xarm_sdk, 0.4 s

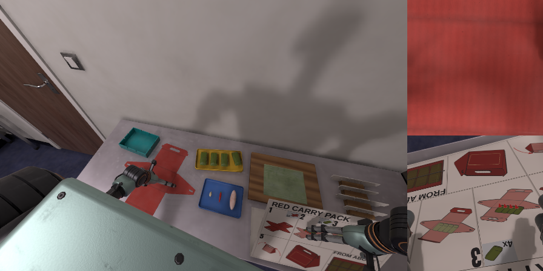R 314 -326 1034, 0 0 -100, 0 100 0, 126, tips 0 -75 146, 12 74 147, -12 74 147. L 352 387 801, 37 3 -93, 0 -100 -3, 126, tips 0 102 125, 12 -102 129, -12 -102 129. Base. Camera 121 28 1624, 56 23 -79, 38 -92 0
right.set_servo_cartesian([313.6, -326.3, 1033.5, 179.9, -0.1, -179.9])
right.set_gripper_position(850)
right.move_thumb(0.0, -74.9, 145.6)
right.move_index(11.5, 73.6, 146.7)
right.move_middle(-11.5, 73.6, 146.7)
left.set_servo_cartesian([351.7, 386.6, 800.6, -177.9, -21.9, -1.0])
left.set_gripper_position(850)
left.move_thumb(0.0, 102.4, 125.3)
left.move_index(11.5, -102.1, 128.8)
left.move_middle(-11.5, -102.1, 128.8)
base.move(0.0, 0.0, 0.0)

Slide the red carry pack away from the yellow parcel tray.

right.set_servo_cartesian([313.7, -326.2, 1033.6, 179.9, -0.1, -179.9])
left.set_servo_cartesian([336.4, 385.4, 796.1, -177.9, -21.9, -0.5])
left.move_thumb(0.0, 102.5, 125.7)
left.move_index(11.5, -102.3, 128.6)
left.move_middle(-11.5, -102.3, 128.6)
